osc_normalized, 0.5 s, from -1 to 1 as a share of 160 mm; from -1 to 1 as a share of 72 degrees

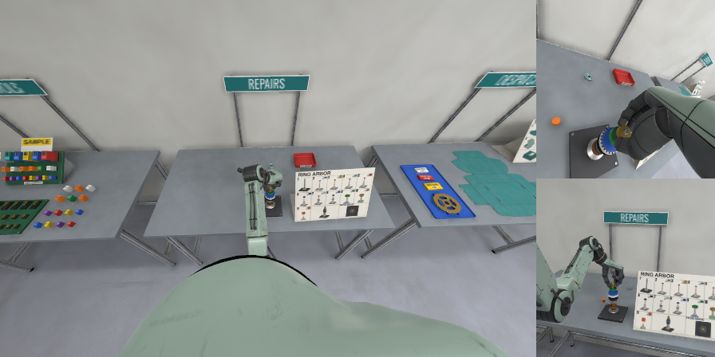R 624 -206 194, -1 0 -100, 50 -86 0, 21, tips 20 35 149, 31 74 149, 8 75 150, -14 50 69. Base. Head -18 51. Camera 102 -23 954, 60 -20 -78, -31 -95 0

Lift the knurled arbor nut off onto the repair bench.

[-0.004, 0.003, -0.005, 0.004, 0.000, 0.530, 0.90, 0.000, 0.000, 0.000, 0.000, 0.000, 0.000, 0.000, 0.000, 0.000, 0.000, 0.007, -0.006, 0.000, 0.000, 0.000, 0.000, 0.000]
